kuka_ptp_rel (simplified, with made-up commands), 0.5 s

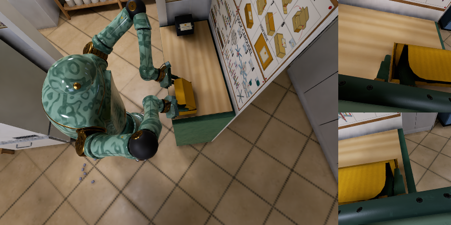R joints 139 16 -131 129 -160 82 102, 540 -83 92, 81 2 -58, 5 -100 3, 1. L joints 135 22 -127 131 -162 85 95, 532 91 90, 80 -4 -60, -8 -100 -3, 20. Torso joints 223. Base. Camera 469 -402 911, -2 35 -93, 99 -12 -7

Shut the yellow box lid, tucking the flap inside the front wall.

R: PTP_REL {A1 -0.15, A2 -0.09, A3 -0.04, A4 -0.14, A5 -0.03, A6 -0.03, A7 0.01}
R: GRIP(3.5)
L: PTP_REL {A1 5.95, A2 10.38, A3 5.78, A4 0.03, A5 30.36, A6 -8.89, A7 -18.71}
L: GRIP(22.5)
